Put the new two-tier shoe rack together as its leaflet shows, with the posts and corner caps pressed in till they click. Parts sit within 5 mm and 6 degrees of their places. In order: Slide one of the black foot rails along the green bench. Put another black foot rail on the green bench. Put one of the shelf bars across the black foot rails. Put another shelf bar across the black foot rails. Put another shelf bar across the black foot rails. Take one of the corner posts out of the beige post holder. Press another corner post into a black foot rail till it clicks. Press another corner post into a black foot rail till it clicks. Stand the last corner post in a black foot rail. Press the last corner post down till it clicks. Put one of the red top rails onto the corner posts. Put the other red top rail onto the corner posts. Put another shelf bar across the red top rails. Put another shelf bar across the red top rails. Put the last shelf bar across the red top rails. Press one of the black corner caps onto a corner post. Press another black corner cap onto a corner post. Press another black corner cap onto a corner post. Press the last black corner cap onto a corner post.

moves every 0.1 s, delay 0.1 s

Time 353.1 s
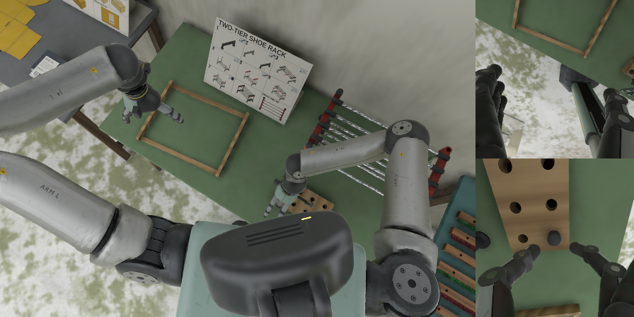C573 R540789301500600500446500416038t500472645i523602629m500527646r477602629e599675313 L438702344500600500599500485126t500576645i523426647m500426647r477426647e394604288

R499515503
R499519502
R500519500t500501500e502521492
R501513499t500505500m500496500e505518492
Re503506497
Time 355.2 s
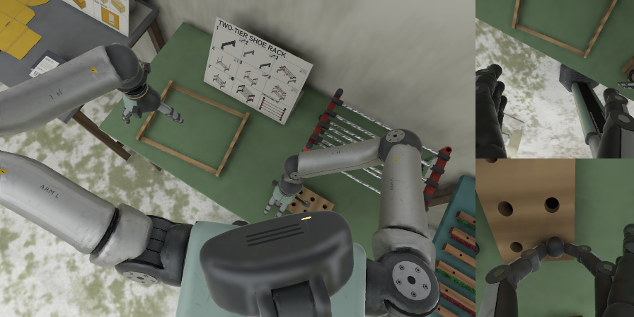C573 R539799302500600500446500416018t500482644i523589640m500518646r477588640e599683310 L438702344500600500599500485126t500576645i523426647m500426647r477426647e394604288

Ri500495503m500478491r500495503
Ri500496502r500497502
Rr500503498
hold
Ri500498500
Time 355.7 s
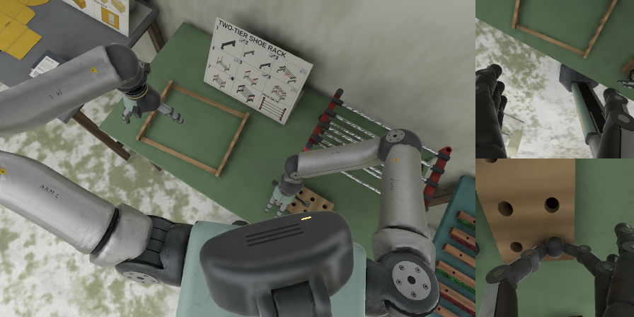C573 R539799302500600500446500416019t500481644i523581644m500518646r477581645e599683310 L438702344500600500599500485126t500576645i523426647m500426647r477426647e394604288

hold
Ri500498501
hold
hold
R502489500
R504478500
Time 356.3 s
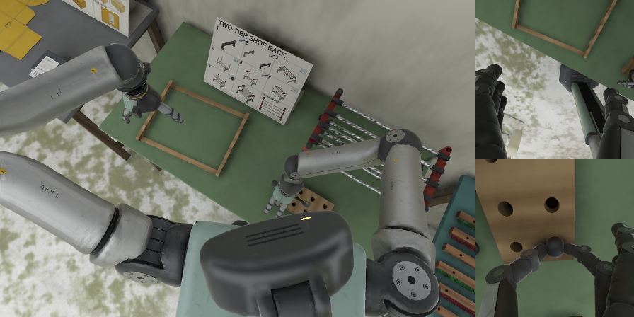C573 R539798302500600500446500416019t500481644i523578645m500518646r477586642e599683310 L438702344500600500599500485126t500576645i523426647m500426647r477426647e394604288

R506474500500499500500
R510474501500498500500
R518472503500497500500
R526469505500495500500
R530468506500494500500
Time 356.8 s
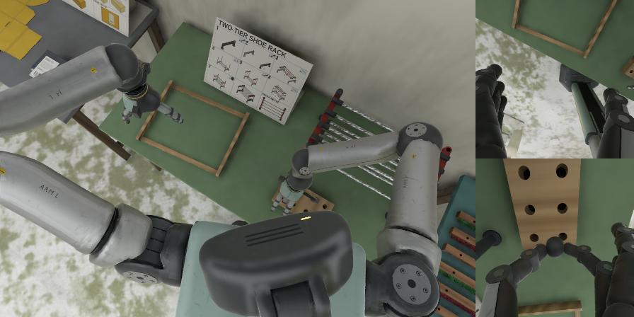C573 R545784304500600501449500414019t500481644i523578645m500518646r477586642e606674310 L438702344500600500599500485126t500576645i523426647m500426647r477426647e394604288

R531469506500494500500e528468490
R531468506500494500500t500517493m500474488
R531469506500494500500t500516494i500499500m500476489
R530469506499494500500
R530469506499494500500t500515494m500477490
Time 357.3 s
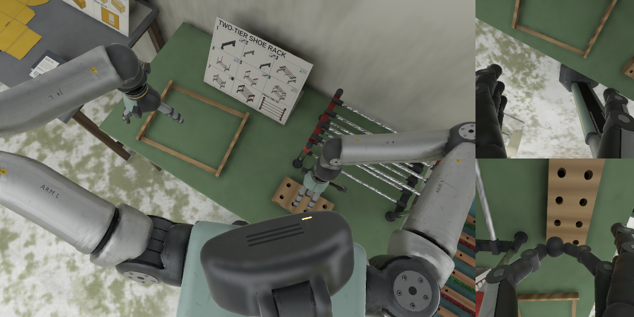C573 R562766308500600501460501409018t500482644i523577645m500518646r477586642e623657303 L438702344500600500599500485126t500576645i523426647m500426647r477426647e394604287

R531469506500494500500m500476489
R530470506500494500500t500519492i500501500m500471486
R530469506500493499500t500518493i500500501m500472487
R530469506500494499500t500519492i500499500m500472486
R530469506500494500500t500515494m500476489e518480472
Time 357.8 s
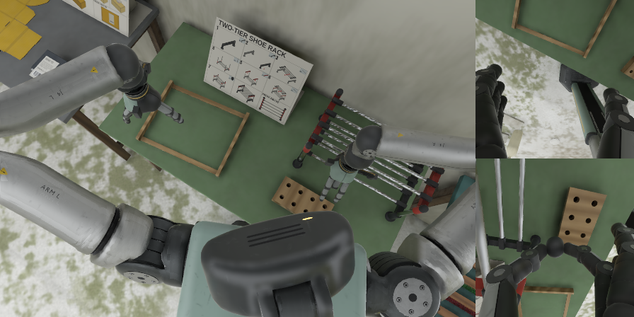C573 R579749311500600501471501404018t500482644i523578646m500518646r477586642e638644289 L438702344500600500599500485126t500576645i523426647m500426647r477426647e394604288

R531471507500494500500t500518492m500471486
R535479508500493500500t500518493m500472487
R538486508500492500500t500514495m500478491
R542493509500491499500t500517493i500501500m500474488
R542498509500491499500t500520491m500469484
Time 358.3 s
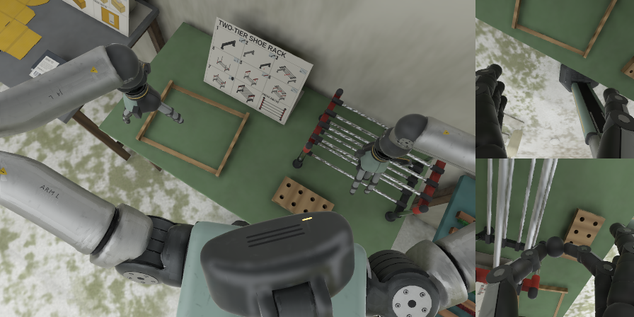C573 R598738316499600501485501401018t500482644i523576645m500518646r477586642e648638271 L438702344500600500599500485126t500576645i523426647m500426647r477426647e394604288

R543499509500492499500t500523489i500501500m500465481
R542499509500492500500t500526487m500461477e506501485
R542499509500491500500t500529485m500458473
R543499509500491499500t500530484m500457472
R542499509500491499500
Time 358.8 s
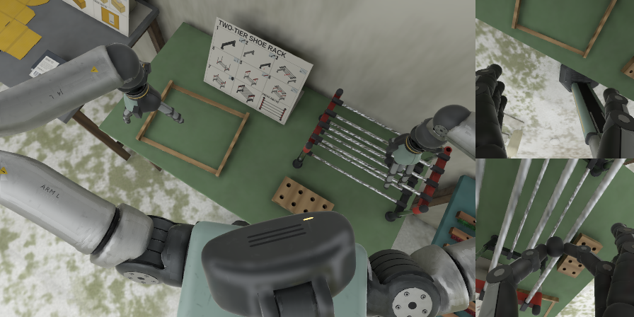C573 R624738321500600500503500400017t500483644i523578645m500518646r477586642e653640259 L438702344500600500599500485126t500576645i523426647m500426647r477426647e394604288

R542499509501491499500m500457471
R543498510501491500500
R542498509501491500500
R541499509500491499500e498497505
R541499509500491499500e496495509
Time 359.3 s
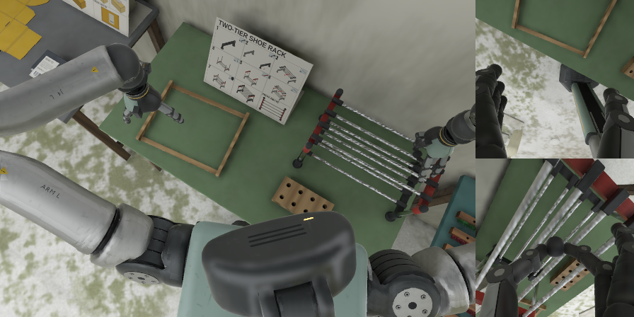C573 R645737326499600501518501402017t500483644i523578645m500518646r477586642e654641257 L438702344500600500599500485126t500576645i523426647m500426647r477426647e394604288

R542498510501491499500t500527486m500459475e497500509
R542498509501492499500t500528485m500458473e497505511
R543499509500491499500t500525487i500499500m500462477
R542499509500491499500t500528485m500458473
R538501509501492499500t500529484m500456471e493505519
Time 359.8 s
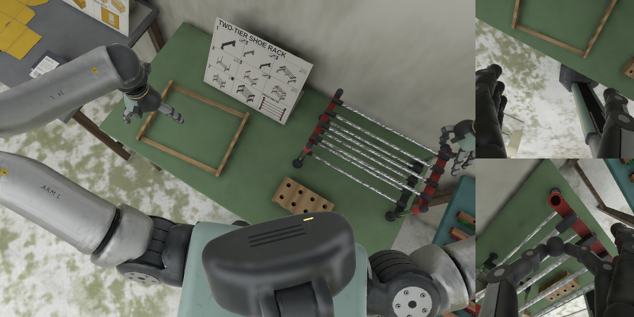C573 R669737331500600501534501406017t500483644i523577645m500518646r477586642e653642262 L438702344500600500599500485126t500576645i523426647m500426647r477426647e394604288

R533506507501493499500t500527486m500459474e492511522
R518514503500496499500t500522490i500498501m500466481r500501500e494511516
R505519500t500516494m500474488e497512509
R499513499t500512496i500499501m500478491e500510503
Rt500513495i500501500r500499500
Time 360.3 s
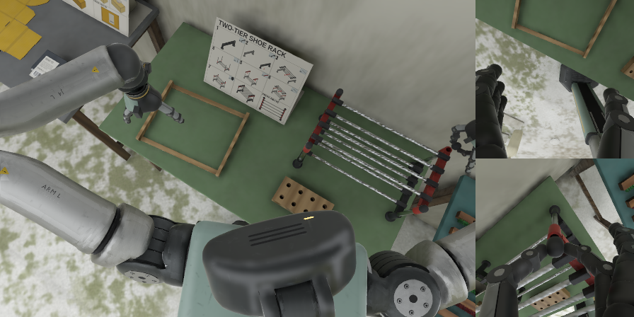C573 R680744334500600501542501409018t500482644i523575646m500518646r477586642e650646270 L438702344500600500599500485126t500576645i523426647m500426647r477426647e394604287

R499499498r500498501
Ri500501499r500497501
Ri500501499r500497502
R498501499500500501500
R497502499r500497501
